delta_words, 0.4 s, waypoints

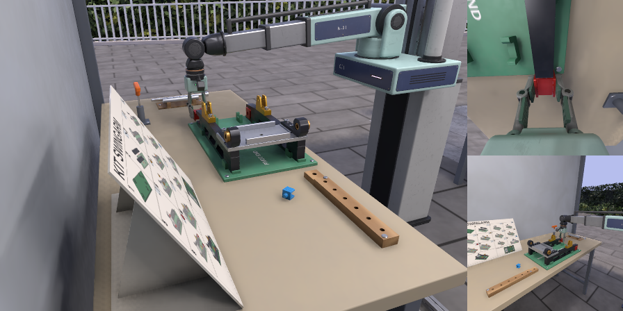R -140 393 1209, 0 100 0, -95 0 -32, 33. Base. Camera 1237, -1 43 91, 100 3 0

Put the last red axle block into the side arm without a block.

R near 6 ccw 4 close 33 B500500500
